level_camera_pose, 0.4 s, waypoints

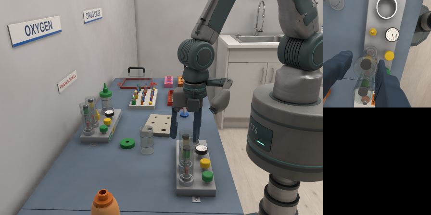R 88 396 697, 0 100 0, 98 0 -19, 50. Base. Camera 549, -1 40 92, 100 2 0
R522599424500600500598500481050 B500500500

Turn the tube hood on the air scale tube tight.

R522599423500600501594500466039
